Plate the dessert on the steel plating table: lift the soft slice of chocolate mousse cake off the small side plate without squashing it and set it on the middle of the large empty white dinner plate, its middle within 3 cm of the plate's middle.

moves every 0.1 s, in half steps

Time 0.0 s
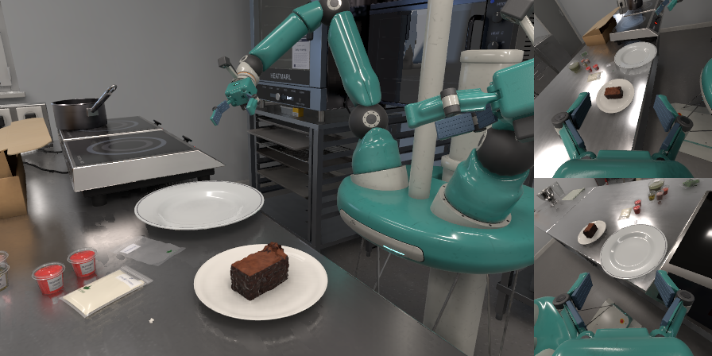C518 R472537494481548414412529536096e544470550 L543519367424538553564530571096e620475396

R500498500 L500498500
L489502504501492498500
L474508509504480495500
L464510514505470494500
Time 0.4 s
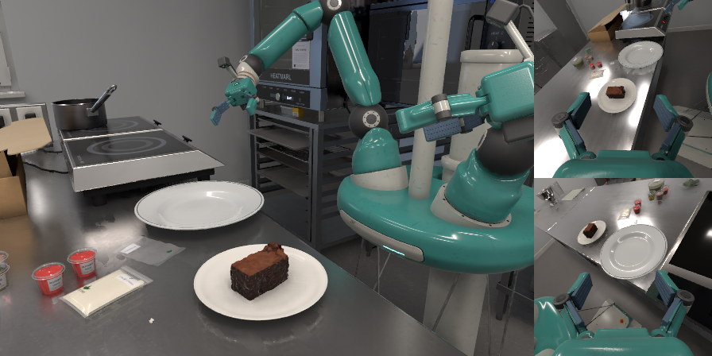C518 R472537494481548414412529536096e544470550 L540520367421539548560528575096e621474398

L460514516505466494500
L460516516506466492500
L460518516508466494500
L461518514508466494500
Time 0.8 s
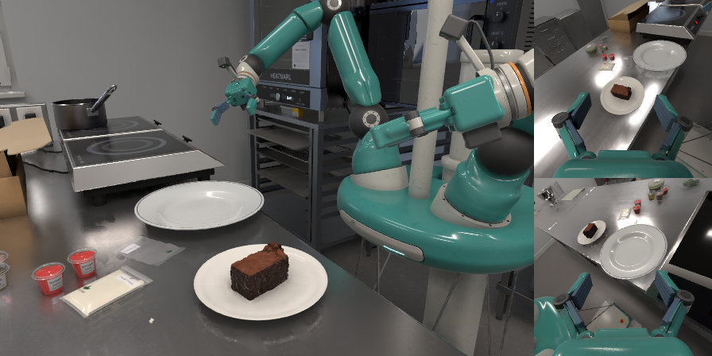C518 R472537494481548414412529536096e544470550 L530525371413541527537520591096e623470404

L463520516509466492500
L464520514509466492500
L464522514509466492500
L466524516509466489500
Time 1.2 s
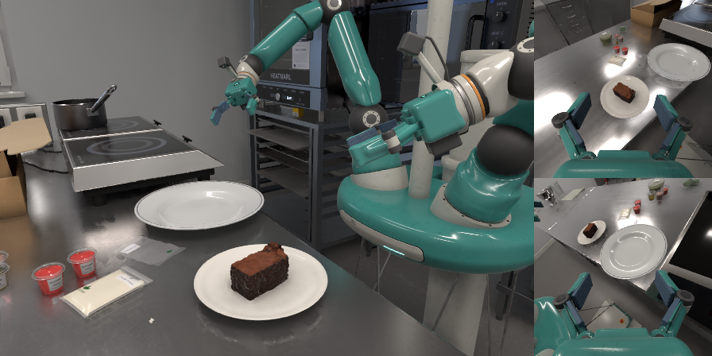C518 R472537494481548414412529536096e544470550 L523529374411545510517512598096e624469407

L467524517509468489500
L469524515509468489500
L468526512509468487500
L468528512510468485500
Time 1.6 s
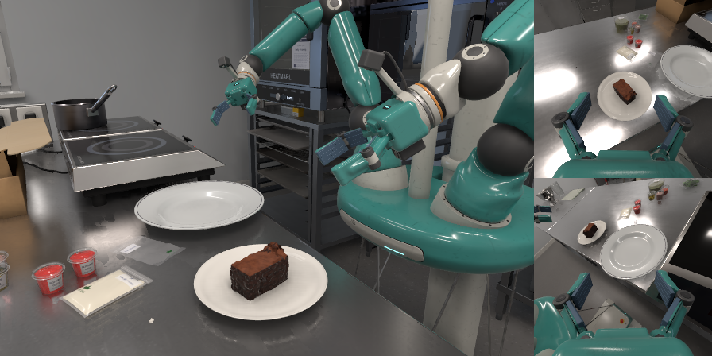C518 R472537494481548414412529536096e544470550 L515536377416554490491504599096e621469408

L470528514509470484500
L470530514509470484500
L471528512509470484500
L472530511508472481500
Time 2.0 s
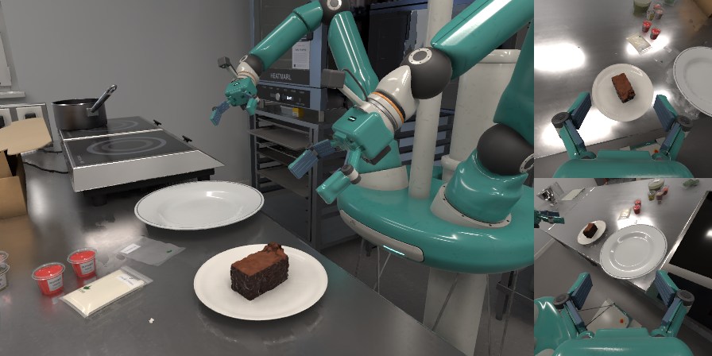C518 R472537494481548414412529536096e544470550 L508543380427565477469499595096e612469407

L472530511508472481500
L474532509508472481500
L475532508510472482500
L476534506511472481500
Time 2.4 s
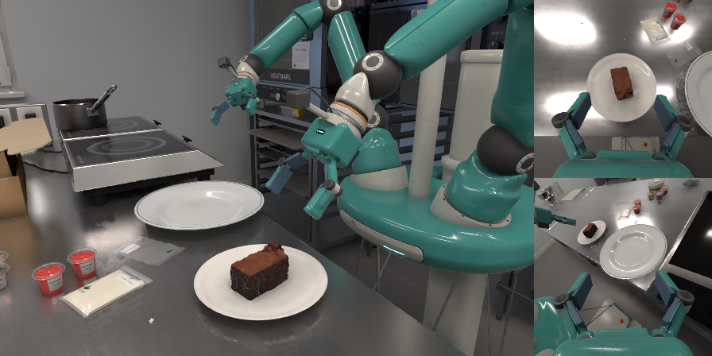C518 R472537494481548414412529536096e544470550 L502551382444576468450499586096e599471406

L477536502511472481500
L480534499510472482500
L484532494510472485500
L491522495506480490500
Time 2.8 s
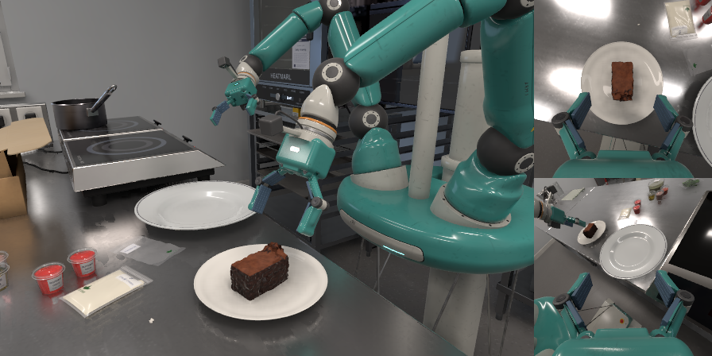C518 R472537494481548414412529536096e544470550 L498559382461585465433500574096e586475406

L497508497
hold
L500496500500500500500
hold
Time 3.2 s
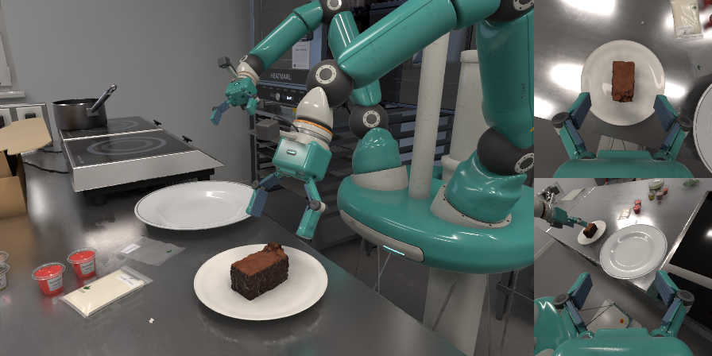C518 R472537494481548414412529536096e544470550 L498559381463586465431500573096e584477406

L500498500500500500481
L498506496
L494518492
L486534486
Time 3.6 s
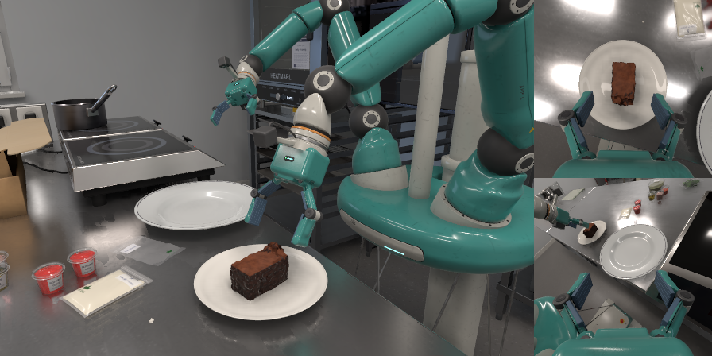C518 R472537494481548414412529536096e544470550 L497562380463586465431500573083e582478406

L481542482
L480544480
L481540482
L485532487
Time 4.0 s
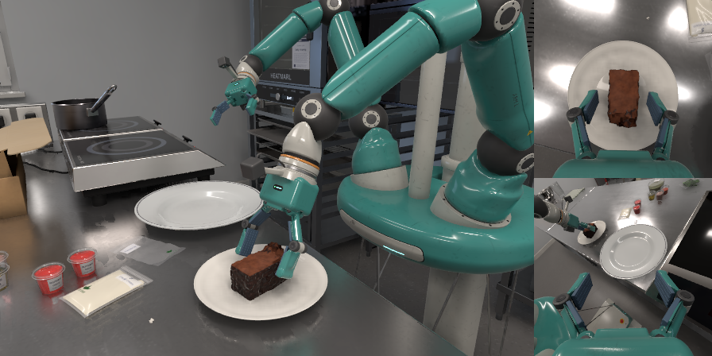C518 R472537494481548414412529536096e544470550 L492572376463586465431500573077e575483403

L489522491
L497512495
hold
L500498500
hold
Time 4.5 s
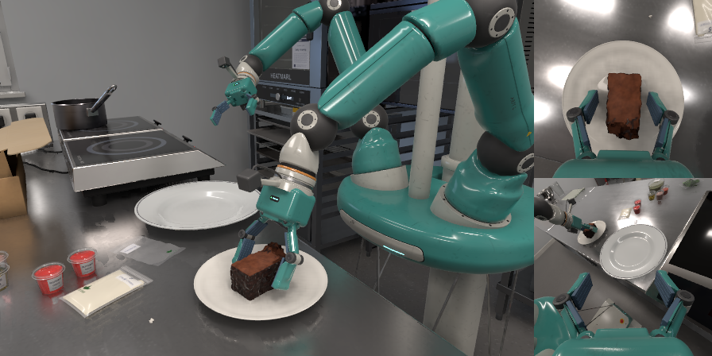C518 R472537494481548414412529536096e544470550 L491575375463586465431500573077e573485402

hold
hold
L502496501
L502494501
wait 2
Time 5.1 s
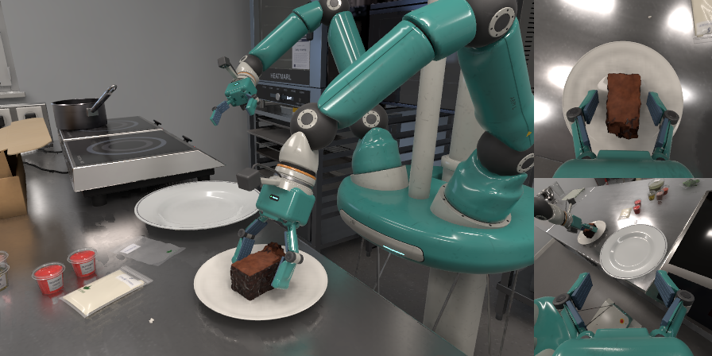C518 R472537494481548414412529536096e544470550 L491575375463586464431500573077e573485402

L500496500500500500462
hold
hold
hold
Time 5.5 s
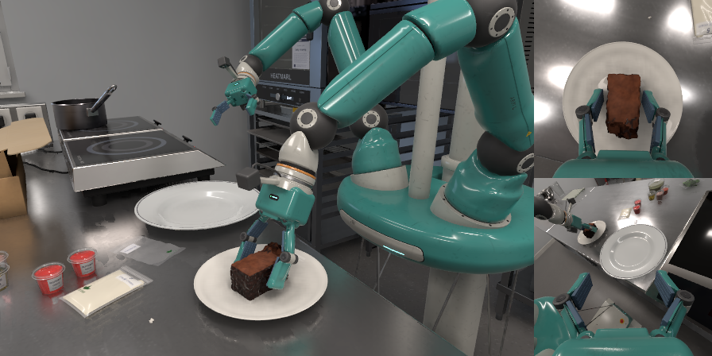C518 R472537494481548414412529536096e544470550 L491574375463586465431500573055e573485402

hold
hold
L502498501500500500497
hold
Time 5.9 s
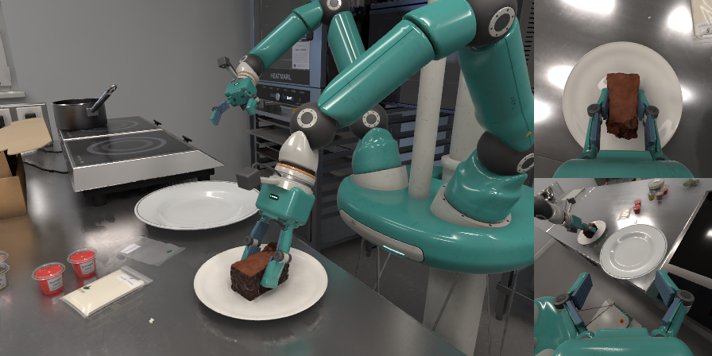C518 R472537494481548414412529536096e544470550 L491574375463586465431500573039e573485402

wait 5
L501500498
hold
hold
L502496501
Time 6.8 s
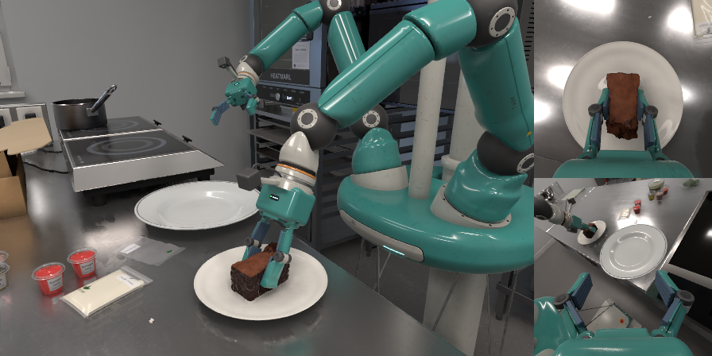C518 R472537494481548414412529536096e544470550 L491574375463586465431500573037e573485402

L500482503
L496466507
L488450524500504500500
L480444546500508500500
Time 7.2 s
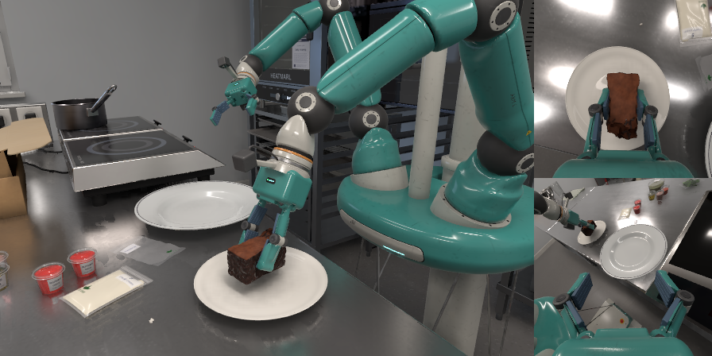C518 R472537494481548414412529536096e544470550 L490567379462586465433500574037e574483404

L469448568500514500500
L459460586500522500500
L455474596500530500500
L453482599502534501500
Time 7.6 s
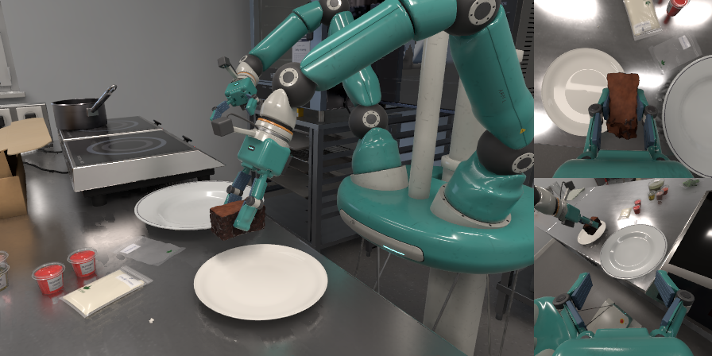C518 R472537494481548414412529536096e544470550 L481560397457586473447501585037e572481411

L451488600502534501500
L453492602500536500500
L453498602500536500500
L454502600502536501500
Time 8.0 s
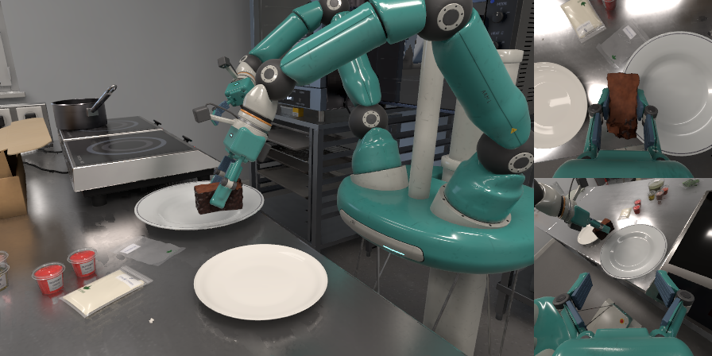C518 R472537494481548414412529536096e544470550 L470559419451586485471500596037e566483419

L453506599502534501500
L454508597502532501500
L459512588500526500500
L465516578500520500500
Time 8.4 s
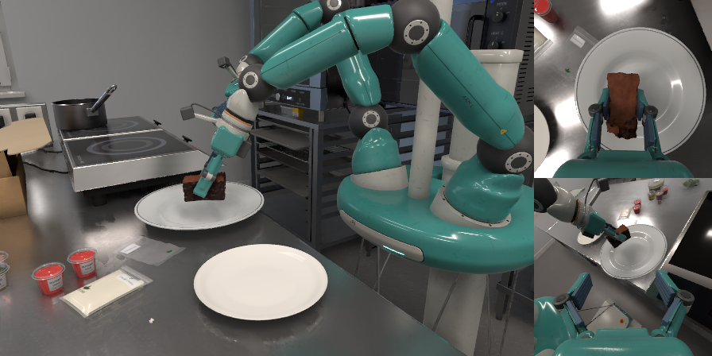C518 R472537494481548414412529536096e544470550 L461562437450586495491500600037e558488427

L474518559502512501500
L482516540500506503500
L492508519
hold
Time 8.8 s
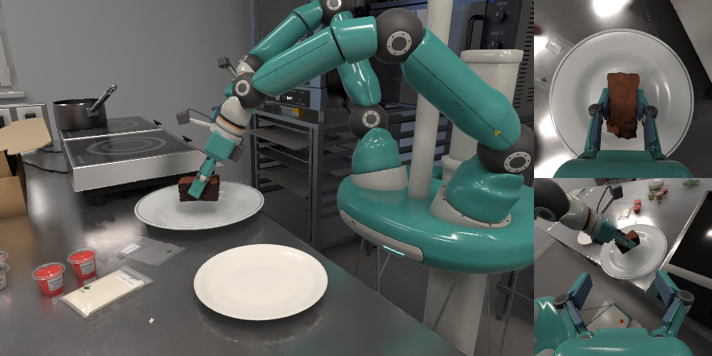C518 R472537494481548414412529536096e544470550 L457566446449586498497501600037e553492432

hold
hold
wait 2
L501506498
L500518500
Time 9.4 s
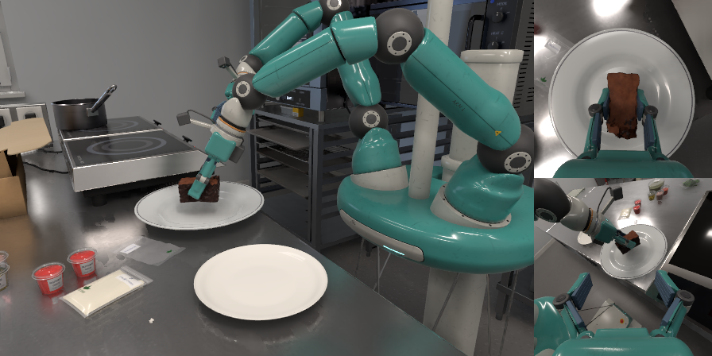C518 R472537494481548414412529536096e544470550 L457567446449586498497500600037e553492432

L502526501
L500524500
L501520498
L501516498
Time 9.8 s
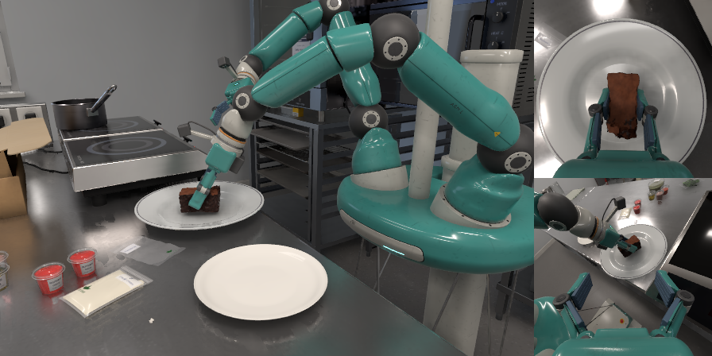C518 R472537494481548414412529536096e544470550 L457573446448586498497500600037e551494432

L502512501
L502508501
hold
hold
hold
